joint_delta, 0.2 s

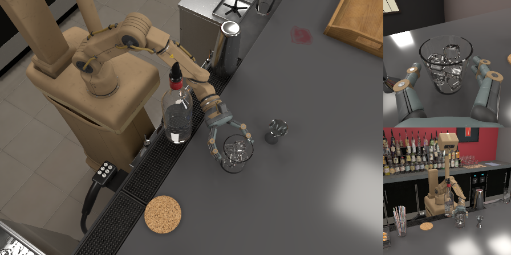R joints -15 41 94 -128 59 -149, 578 -28 73, 82 -52 -24, -54 -84 1, 92, tips 0 -55 122, 10 51 123, -10 51 123. Torso joints 529. Camera 616 -349 797, -21 39 -90, 86 51 2

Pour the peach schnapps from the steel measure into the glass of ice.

R448456575484551519505t500498500i500504500m500504500
